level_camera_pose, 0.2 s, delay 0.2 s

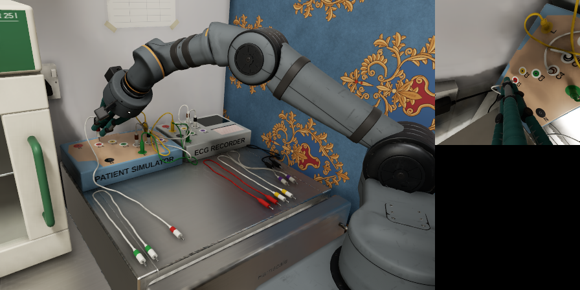R -295 342 836, -57 70 43, 80 36 48, 13. Camera 451, 2 41 91, 100 -5 0
R426586459443570543580536548013

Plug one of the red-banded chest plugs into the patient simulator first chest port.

R426586459443570542580536548000
